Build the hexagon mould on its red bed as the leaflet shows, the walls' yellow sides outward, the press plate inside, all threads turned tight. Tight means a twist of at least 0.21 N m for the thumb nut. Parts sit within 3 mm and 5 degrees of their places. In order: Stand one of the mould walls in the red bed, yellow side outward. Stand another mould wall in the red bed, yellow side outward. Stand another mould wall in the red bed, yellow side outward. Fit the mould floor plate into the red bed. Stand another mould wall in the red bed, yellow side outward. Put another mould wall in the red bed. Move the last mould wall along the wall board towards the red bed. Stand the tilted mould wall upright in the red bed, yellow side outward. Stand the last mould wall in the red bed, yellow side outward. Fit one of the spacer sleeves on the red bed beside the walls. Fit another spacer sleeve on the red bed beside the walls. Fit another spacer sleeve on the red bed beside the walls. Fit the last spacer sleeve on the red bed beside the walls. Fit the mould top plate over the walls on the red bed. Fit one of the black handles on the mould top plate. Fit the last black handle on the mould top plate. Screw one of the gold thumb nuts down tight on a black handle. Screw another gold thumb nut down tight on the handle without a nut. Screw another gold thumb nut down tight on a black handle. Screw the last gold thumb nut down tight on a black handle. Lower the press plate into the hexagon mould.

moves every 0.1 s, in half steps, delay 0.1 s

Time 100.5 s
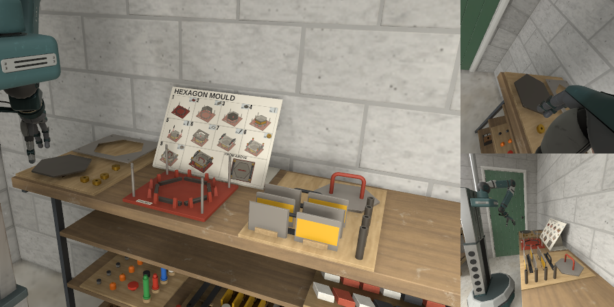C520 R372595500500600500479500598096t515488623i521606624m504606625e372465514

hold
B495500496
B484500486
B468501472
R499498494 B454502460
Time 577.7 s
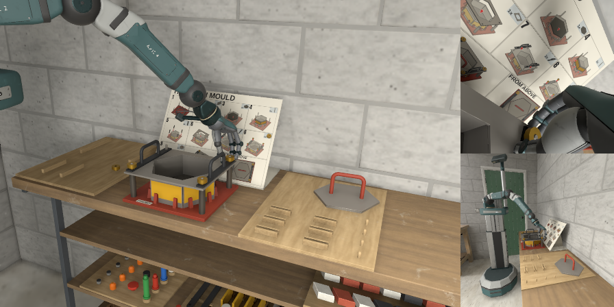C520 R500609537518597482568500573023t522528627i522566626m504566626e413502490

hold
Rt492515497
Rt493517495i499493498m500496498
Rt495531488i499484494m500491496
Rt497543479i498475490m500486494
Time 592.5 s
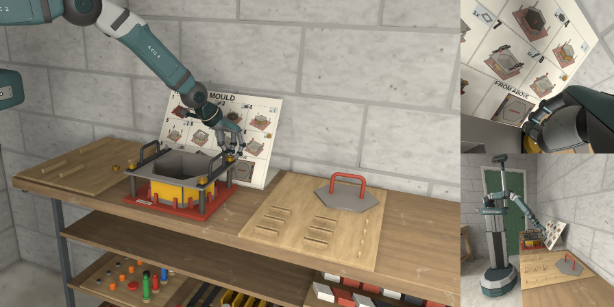C520 R501609538507600497585495553000t531553619i529556624m503561624e414502488

R504500485529542515500i491482491
R500502487529542515500i490481491
R498502486528540516500
R498502486526538515500
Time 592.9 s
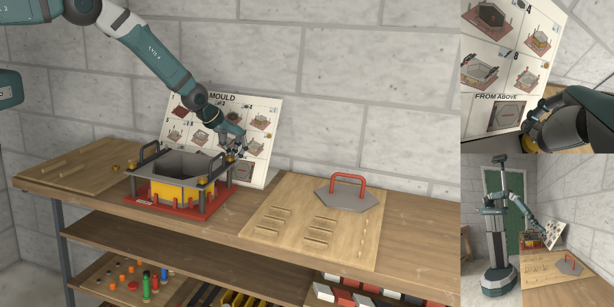C520 R501609537499599516596496526000t530554619i528559625m504559624e415501487

R497502488517526510500i492477489
Ri493477489
hold
hold
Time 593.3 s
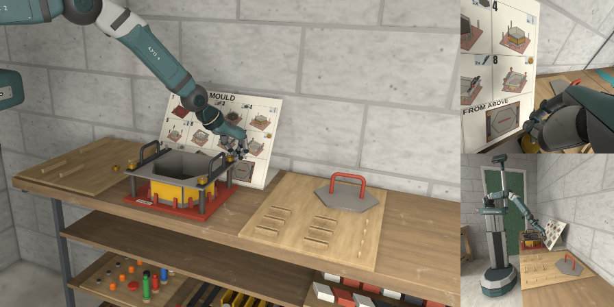C520 R502609537497597526599499512000t529555619i525560625m504559624e415501487

Rt496517489i496479490m500492496
Rt493499500i497490496m500500499
Rt490476506i496504500m500508501
Rt489469506i495510500m500512501
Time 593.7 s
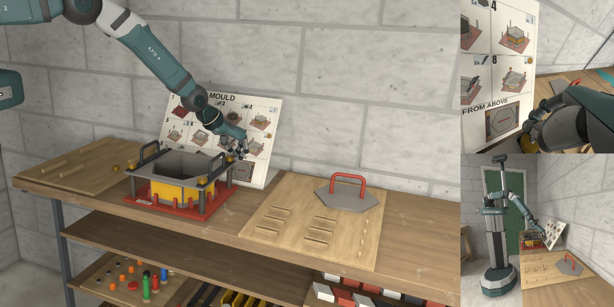C520 R502608537497597526599499512000t529553618i524560625m504561624e415501487

Rt488466506m500511501
Rt486465505i499507500m500505500
Rt482466504
Rt480466504m500500501
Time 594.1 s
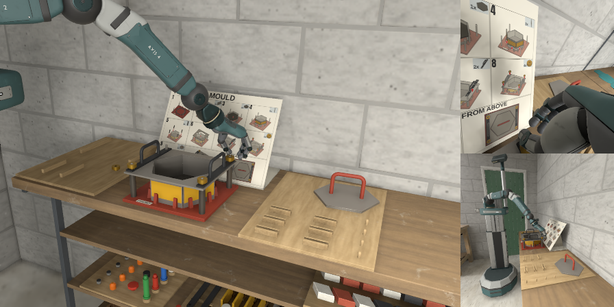C520 R501608537497596526599500512031t521525623i522570625m504571625e415500487

R496508495494492498500t486483501
R500500503484478491500t500506500
R498498506477466487500t505513501
R498498506474462488500t506513500
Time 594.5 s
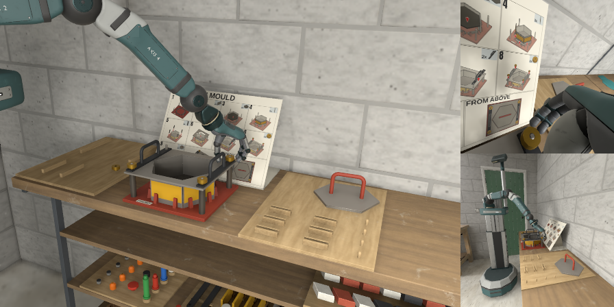C520 R501609536499599516597497525039t512516624i521570625m504571626e415501487

R498498506472462487500
R496500505472462487500
R496500505474462485500
R496500505474462485500
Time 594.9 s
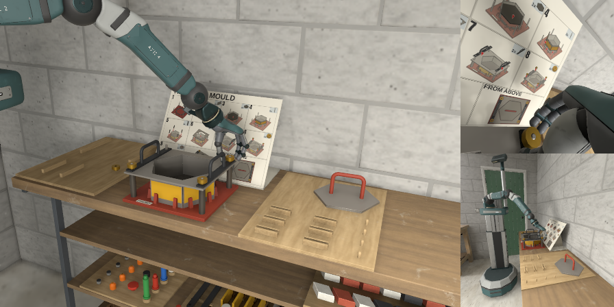C520 R501609536506600498586496551033t515523624i521570625m504571626e414501488

R496500505472462487500
R498500503474462488500
R498502503480470490500
R496500502489484494500
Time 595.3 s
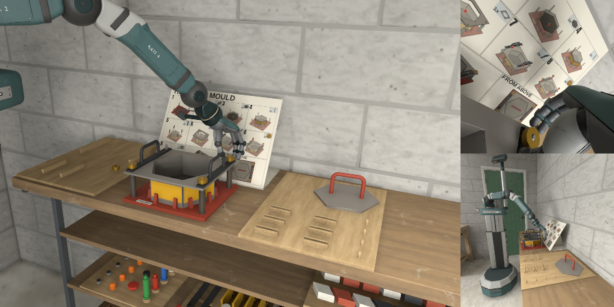C520 R501609537518597484570499572033t515523624i521570625m504571626e413502490

hold
R500500500
hold
Rt500503500i500496500m500494499
hold
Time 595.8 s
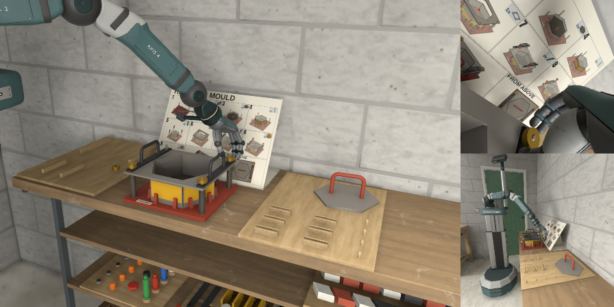C520 R500609537519597483568500573032t515523624i521570625m504571626e413502490

Rt500503500i500496500m500494499
Rt500504500i500496500m500495500
Rt500504500i500496500
Rt500501500i500496500m500496500
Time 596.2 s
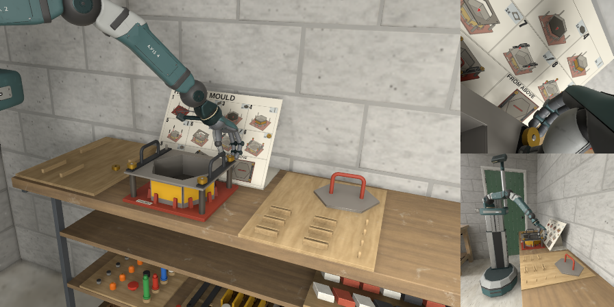C520 R500609537519597483568500573023t515526624i522565625m504563625e413502490

Rt501509498i499495499m500498499
Rt502524492i499486495m500493497
Rt504535486i499480492m501490495
Rt503528490i499484494m501491496
R501500498504504501500i499483494m501490496
R504500498512518507500t502526490m500490496
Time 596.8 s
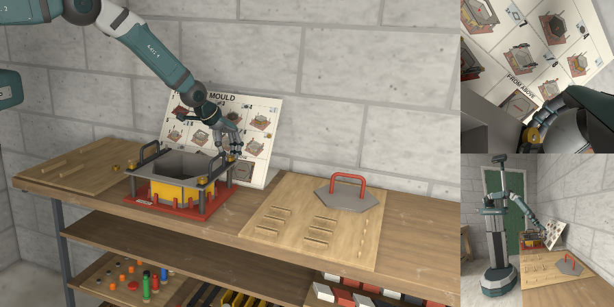C520 R500609537518597483569499572019t516529624i522563625m505562625e413502490

R504500495522532511500
R504500495525538514500t503528490
R504500495528538513500t504529489i497482493m501489496
R505500494528540513500t506529489
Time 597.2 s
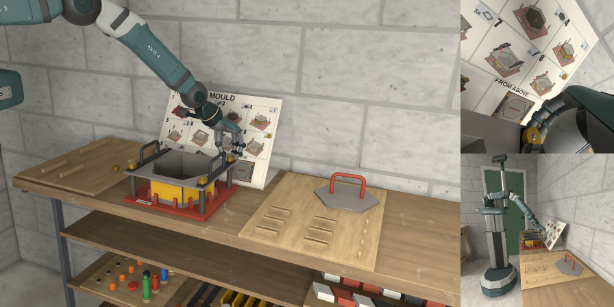C520 R500609537507600496584496554018t512530624i523562625m504562625e414502489

R505500494528540513500t508532486i497480491m501488495
R506500492528538513500t511536484i497477490m500486494
R504500491528540513500
R503500492528540513500t514536483
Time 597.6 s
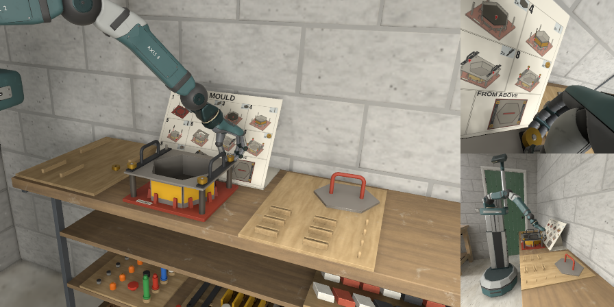C520 R501609537499599515596497528017t508529623i515563625m503560625e415501487

R502502491523534513500t514537483i505476490m501489495
R500502493514520508500
hold
Rt513534484i490477489m501493497
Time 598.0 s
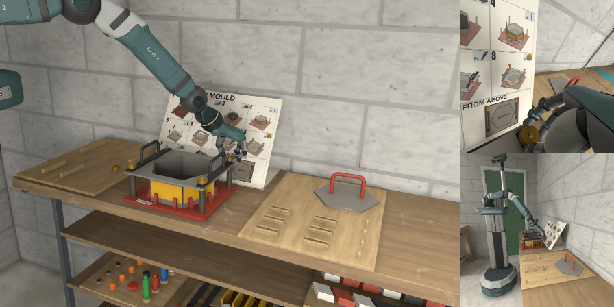C520 R501609535496597526599501511010t511532623i532560624m504555622e415501486

Rt513534484i487477489m501496499
Rt509524491i492481491m500498499
Rt503506499i506492498m500499500
Rt500499500i508498499m500501500
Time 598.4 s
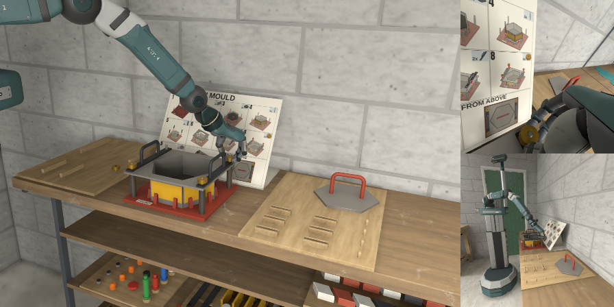C520 R501609535496597526599501511013t511531623i526563625m504555622e415501486

Rt500497500i507501499m500504500
Rt501494499i504506499m500509500
Rt504490500i497511500m500515501
Rt505490501i492509501m501517502
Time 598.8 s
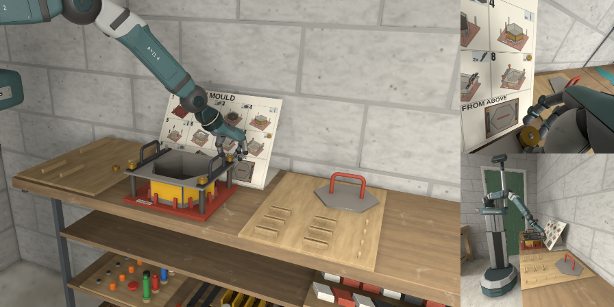C520 R501609536497596526599500512026t512525623i532568624m504564623e415501486

Rt503496501i491505501m501511502
R501498498500500500500m500503502
R501498496t501502501i496500500
Rm500498500
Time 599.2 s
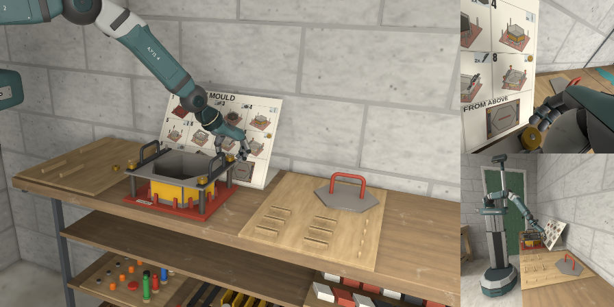C520 R501609536497597526599500512038t515520624i523573625m504574625e415501486

hold
Rm500499500
hold
Rt500502500i499498500m500498500
R500500503492490497500t500505499m500499500
R499498504483476492500t500502500i500499500m500499500
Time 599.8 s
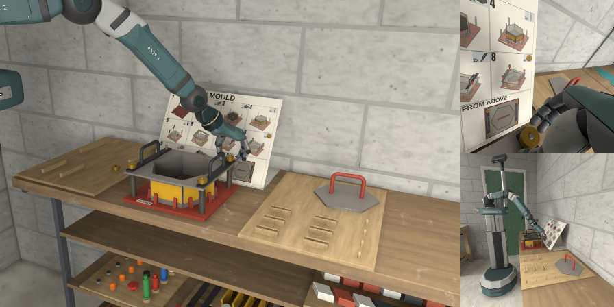C520 R501609536497597526599500512035t515522625i521572625m504572625e415501486

R498498506476466489500i500499500m500499500
R498498506473464489500
R498500506474464491500
R499498504474464491500
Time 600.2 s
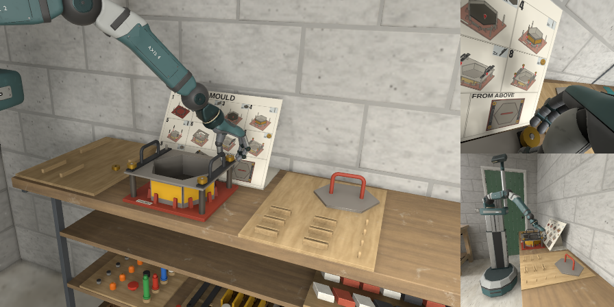C520 R501609536499600509594498535032t515523625i521571625m504571625e415502488

R499500504476462489500
R498500506476464489500
R498500503483474492500
R499500502492488497500
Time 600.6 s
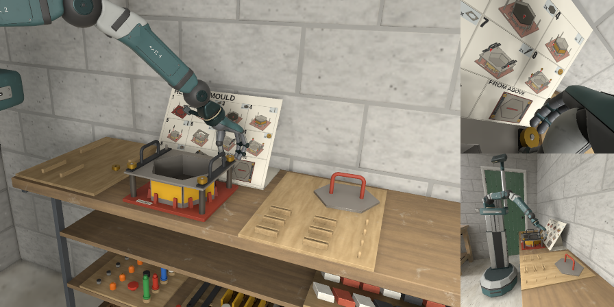C520 R501609537507599492582499558032t515523625i521570625m504570625e414503489

hold
hold
R498498499500500500500
hold
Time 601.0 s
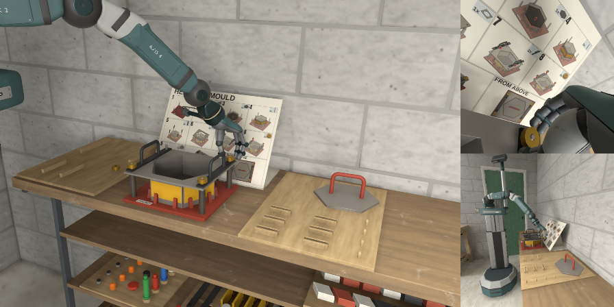C520 R501609536508599490580500560032t515523625i521570625m504570625e414503489

R500500500
R498500503500498500500
R495500504
hold
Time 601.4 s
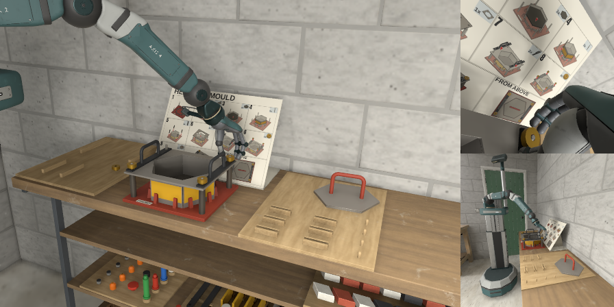C520 R501609537508599490580500561032t515523625i521570625m504570625e414502489

hold
R500500500
R500500500499500502500
hold
hold
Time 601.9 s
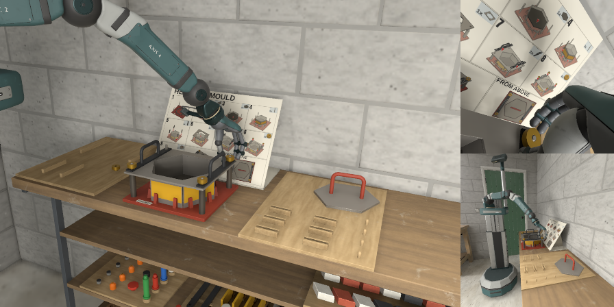C520 R500609537507599490579500561032t515523625i521570625m504570625e414503489

Rt500506500i500496500m500495500
hold
Rt500506500i500496500m500495500
Rt500501500i500496500m500495500
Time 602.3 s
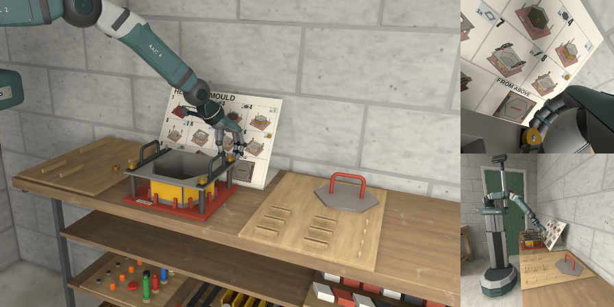C520 R500609537507599490579501561024t515528625i521567625m504566625e414503489

Ri500496500m500495500
Rt500503499i500499500m500499500
Rt501520494i499491497m500496498
Rt503534487i499482493m500491495
R500500500503504500500t505540481i499476490m501487494
R503498500510516503500t505538482m501487494
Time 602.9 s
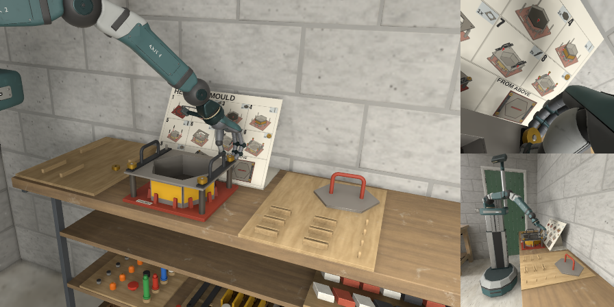C520 R500609537507599490579501561019t515530624i521563625m504563625e414502489

R504498498517526508500t505538482
R505498496521532509500
R505498494523534510500
R505498494523534510500
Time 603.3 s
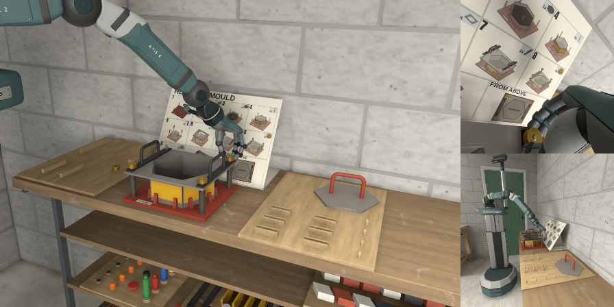C520 R500609537501600501589498546018t512531624i522562625m504564625e414502488

R505498494523534510500t510538482m500486494
R506498492523536510500
R506498492521532509500t514538482m501485494
R506498492514520505500
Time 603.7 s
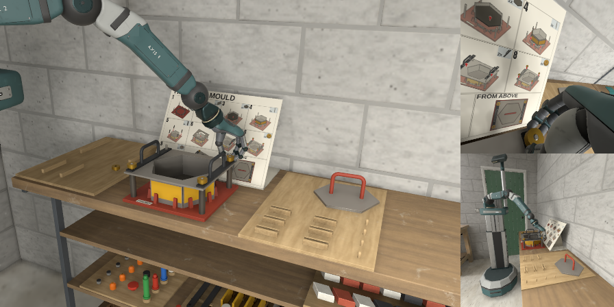C520 R500609537496599517597500524017t507532623i523562625m503564625e415501487

hold
Rt517538482
hold
R502498497503504500500
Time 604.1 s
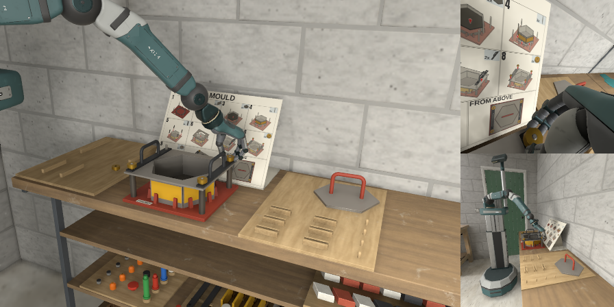C520 R500609537496598520598500519017t509531624i523562625m505564625e415501487

R504500495513514500500t517538481i497478490
R502500494520524500500
R500500493523528503500t518539481
R500502493523526503500
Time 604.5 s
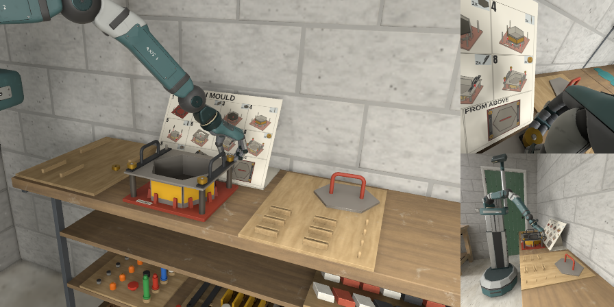C520 R500609537498595531600500506018t507531623i519563625m505564625e415500487

R500500493514518501500t521539480
hold
R502502494
Rt524539480
Rt516527490i501484494m500490496
Rt504506499i500496499m500497499
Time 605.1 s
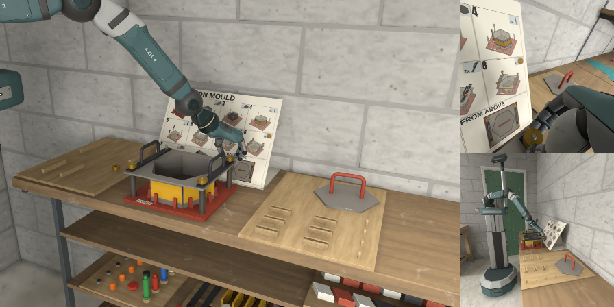C520 R500609537500593537600500500018t506532623i519564625m505565625e415499486

Rt500498500i499501500m500501500
Rt500496500i499503500m500503500
Rt502492500i499507500m500506500
Rt507489501i501510500m500509500
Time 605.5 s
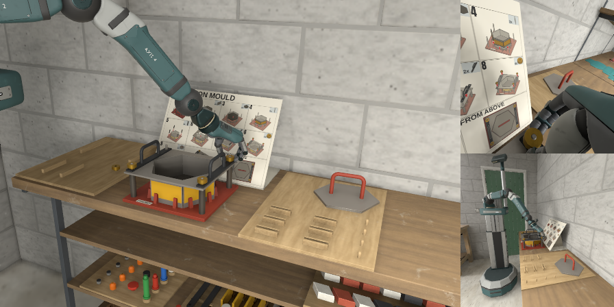C520 R500609536500593537600500499026t506527623i518568625m505568625e415500486

Rt508492501i502508500m500505500
Rt506497501i502501500m500501500
R500494500500500500500t504501500
R500478500
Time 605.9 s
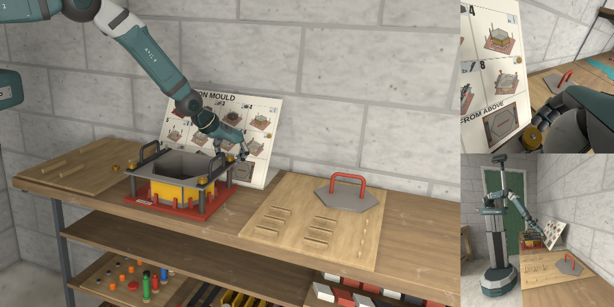C520 R500609536500593537600500499038t514520624i520573625m505573625e415499486

R500460500
R497440500
R490432503499498502500i501500500
R473438509497494500500
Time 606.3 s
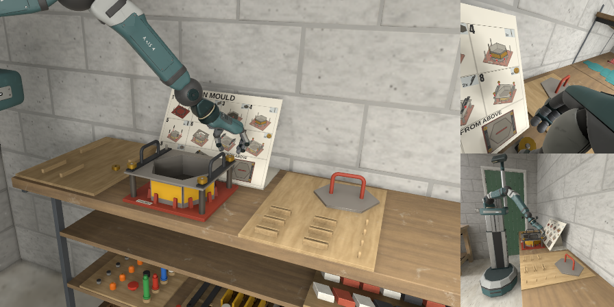C520 R500598536500593537600500499037t515521624i521573625m505572625e413490485

R452454517494488498500
R428472526491482498500
R410486530490478497500
R399496534490476497500
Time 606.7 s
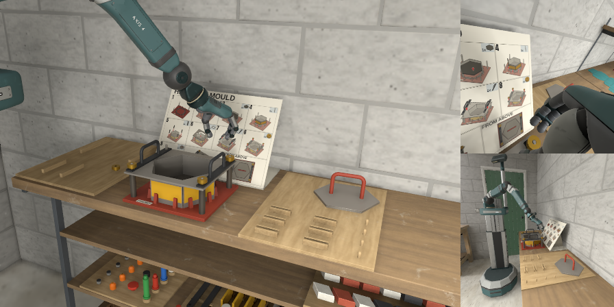C520 R487591540498595533599498511036t515521624i521572625m505572625e407479488

R396500534490474497500
R392500536490474500500
R392500536491474498500
R394498537491474498500
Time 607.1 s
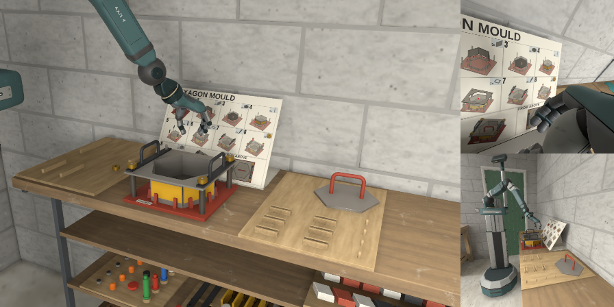C520 R465591547495597526596498529036t515521624i521572625m505572625e400471492

R394500537491472498500
R394500537491472498500
R395500536494474498500
R395498536494474498500
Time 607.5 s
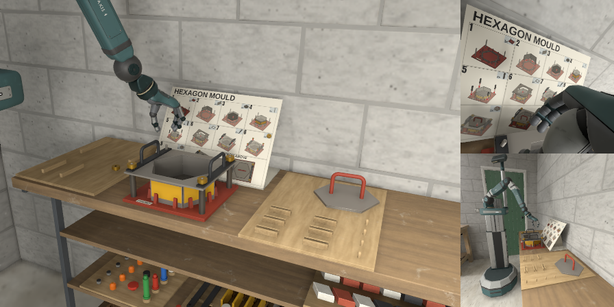C520 R444591553493598519589498546036t515521624i521572625m505572625e391465497

R395498536494474498500
R395498536494472498500
R395500536494472498500
R395500536496474499500
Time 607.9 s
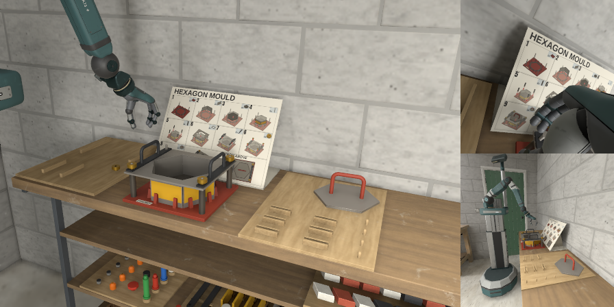C520 R424591560492599513578498563036t515521624i521572625m505572625e382462502

R399504534496476499500
R411514528496478499500
R430526522497482500500
R454540515497488500500
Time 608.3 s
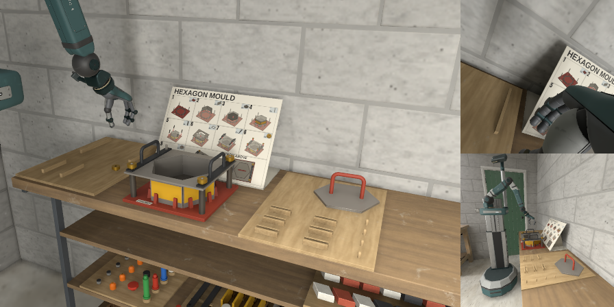C520 R406594565491599509567500574036t515521624i521572625m505572625e376462507

R472550511
R485556506500498500500
R493558502
R497556500
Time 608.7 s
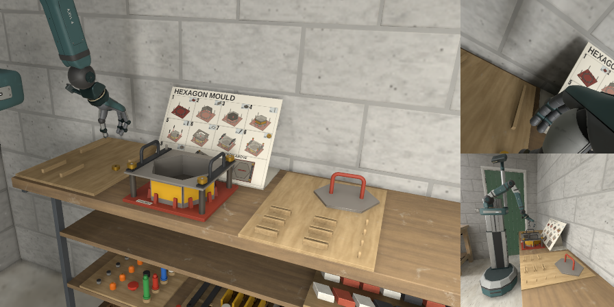C520 R403605566490599508565500576036t515521624i521572625m505572625e377470513

R498556499500500500500
R500556500
R500556500
R500548500
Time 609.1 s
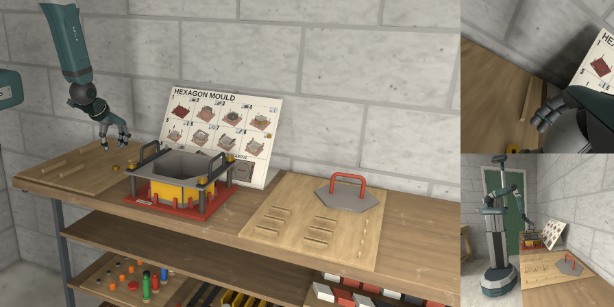C520 R402617566490599508565501576036t515521624i521572625m505572625e379480517

R500536500
R500518497
hold
hold
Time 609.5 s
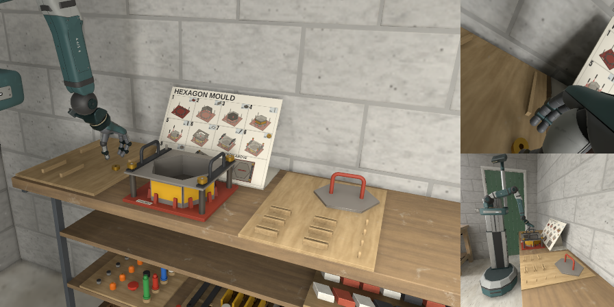C520 R402621566490599508565500576036t515521624i521572625m505572625e380484518

R500500500
hold
hold
R500500500
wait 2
R502512501
R502524501
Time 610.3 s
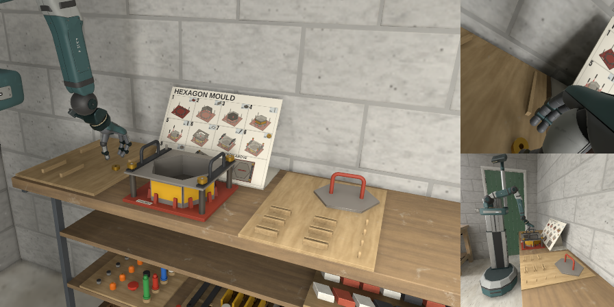C520 R402622567490599508565500576036t515521624i521572625m505572625e380485519

R502532501
R503532500
R503528500
R501524498
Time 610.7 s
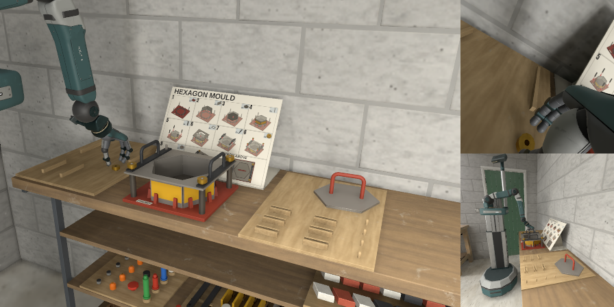C520 R403629567490599508565501576036t515521624i521572625m505572625e381491520

R500522500503500500500
R498520499
R500512500
R500504500500500500500
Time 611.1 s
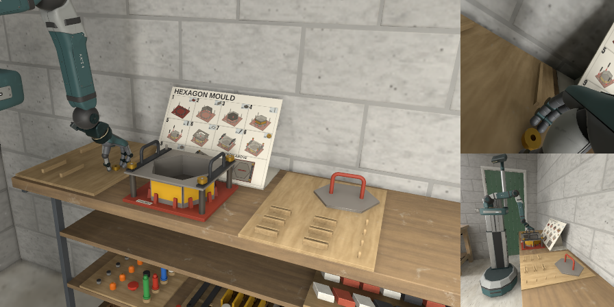C520 R403632567491599509565499576036t515521624i521572625m505572625e382495521

Rm499501500
hold
Rt500504500i500495500m499496500
hold
Ri500495500
Rt500503500i500495500m500496500
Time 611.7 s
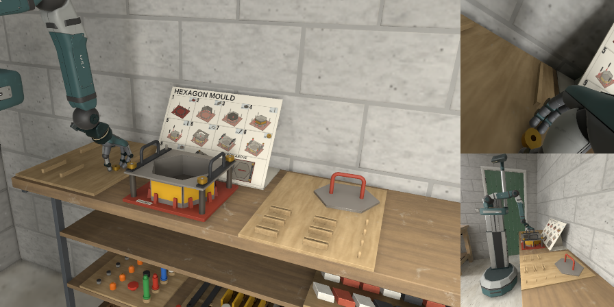C520 R403632567491599509565499576030t515524624i521568625m504569625e382495521

Rt500503500i500495500m500496500
Rt500503500i500495500m500496500
Rt500500501i500495500m500496500
Rt500498501i499500500m500496501
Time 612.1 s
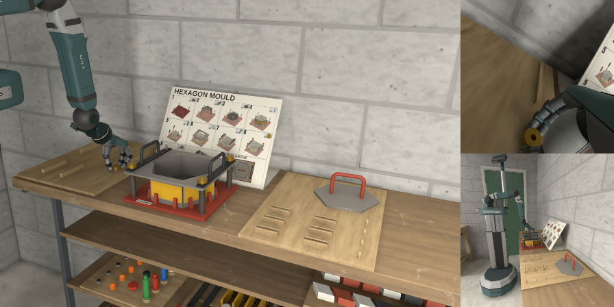C520 R403632567491599509565499576023t515526624i522564626m504565625e382495521

Rt500499500m500496501
Rm500496501
Rt500504500i500498500m501500500
Rt501508499i500495499m500499499
